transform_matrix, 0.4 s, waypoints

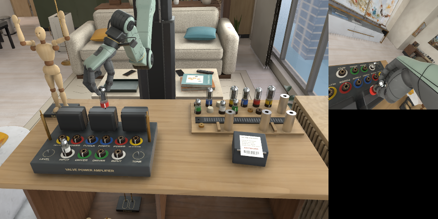R 655 -126 253, 4 -1 -100, 61 -79 3, 21, tips 20 37 148, 30 76 150, 7 76 149, -14 51 67. Base. Camera 1511 185 703, -84 -7 -53, -6 100 -4
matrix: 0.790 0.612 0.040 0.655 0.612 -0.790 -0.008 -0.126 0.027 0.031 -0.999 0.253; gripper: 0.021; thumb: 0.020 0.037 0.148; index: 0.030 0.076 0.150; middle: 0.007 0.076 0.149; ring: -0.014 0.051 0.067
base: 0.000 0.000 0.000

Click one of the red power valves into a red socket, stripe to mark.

matrix: 0.954 0.300 0.014 0.723 0.300 -0.954 -0.001 -0.223 0.013 0.005 -1.000 0.203; gripper: 0.006; thumb: 0.023 0.073 0.133; index: 0.028 0.056 0.143; middle: 0.007 0.058 0.141; ring: -0.013 0.051 0.068
base: 0.000 0.000 -0.001
